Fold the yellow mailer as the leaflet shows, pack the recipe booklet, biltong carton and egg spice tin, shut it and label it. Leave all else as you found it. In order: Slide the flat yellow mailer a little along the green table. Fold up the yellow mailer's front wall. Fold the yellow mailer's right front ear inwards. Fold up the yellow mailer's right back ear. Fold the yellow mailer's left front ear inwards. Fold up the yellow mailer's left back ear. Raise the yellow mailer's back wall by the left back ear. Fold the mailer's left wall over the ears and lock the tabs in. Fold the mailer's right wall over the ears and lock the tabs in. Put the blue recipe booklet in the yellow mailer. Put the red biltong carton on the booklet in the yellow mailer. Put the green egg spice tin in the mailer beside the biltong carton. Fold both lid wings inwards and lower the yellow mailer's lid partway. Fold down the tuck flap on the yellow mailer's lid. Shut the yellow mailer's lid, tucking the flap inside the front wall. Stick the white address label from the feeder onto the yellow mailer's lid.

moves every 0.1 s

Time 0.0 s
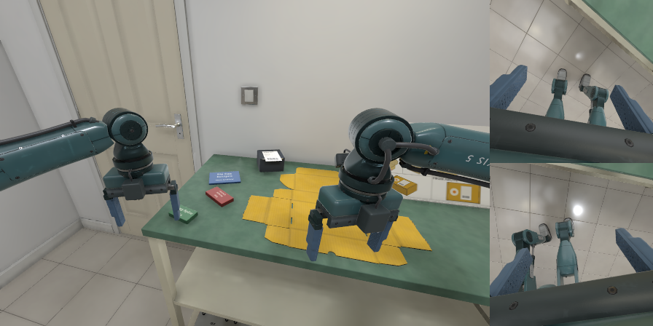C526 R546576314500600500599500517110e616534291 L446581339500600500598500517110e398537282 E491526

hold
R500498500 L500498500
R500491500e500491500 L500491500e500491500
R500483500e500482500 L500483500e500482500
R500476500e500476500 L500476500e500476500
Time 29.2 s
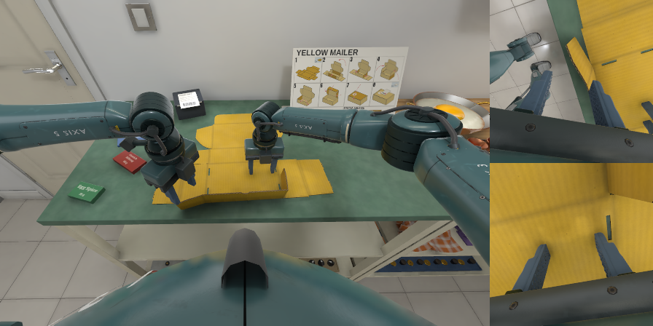C548 R516630357499600500600500508060e570554311 L464604316501600500540499592050e394542293 E500548

L490511465499465501500
L494518474499466500500
L496523481499468500500e494510493
L498529490499479500500e499512497
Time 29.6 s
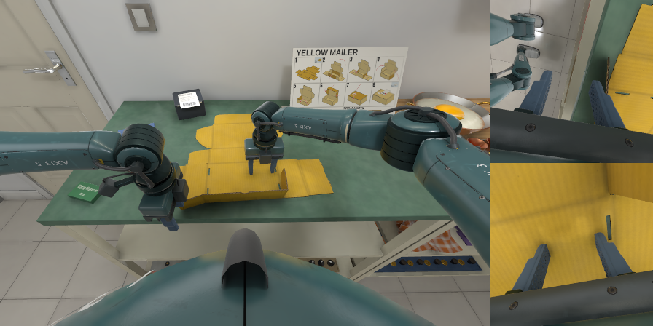C548 R516629357499600500600501508060e570554311 L462612305500600500495500600050e389546288 E500548

L500532498e503514500
L500522502
L500509502
hold
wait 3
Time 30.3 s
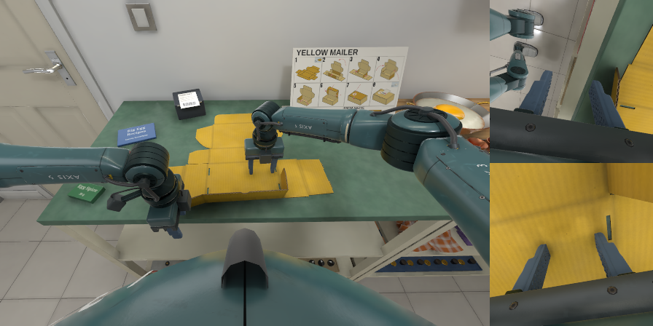C548 R516629357499600500600501508060e570554311 L462619304500600500492500600050e390550288 E500548

L500501504
hold
hold
hold
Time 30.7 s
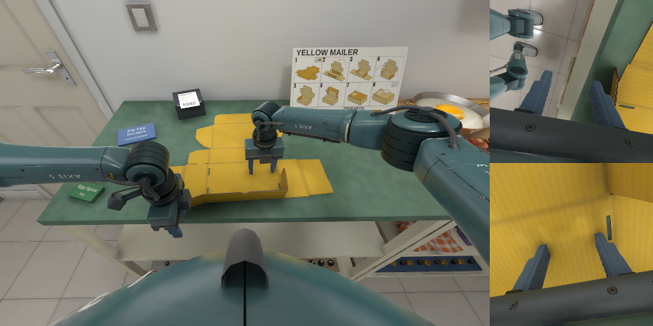C548 R516629357499600500600501508060e570554311 L462619305500600500492500600050e390550288 E500548

L497501515500500500510
R500516501 L495502528500500500530
L498501533
L502501532
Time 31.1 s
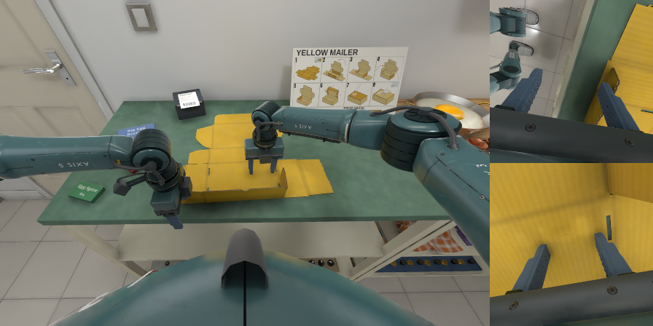C548 R516629357500600500600501508060e570554311 L461619315500600500492500600078e391549289 E500548

L509502533
L517502534
L527501529
L533501522
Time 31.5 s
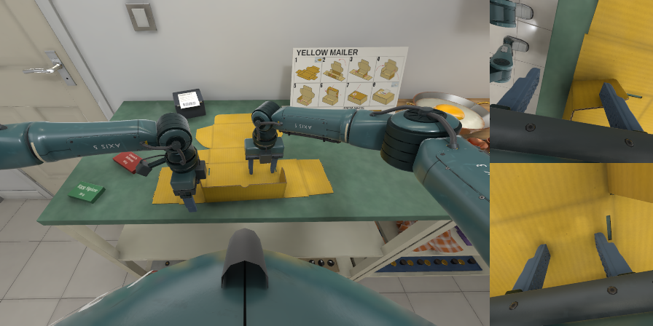C548 R516629357500600500600500508060e570554311 L469619326500600500492500600079e399550296 E500548

L536501510
L536501500500500500471e528500516
L530501497
L522501499500500500460
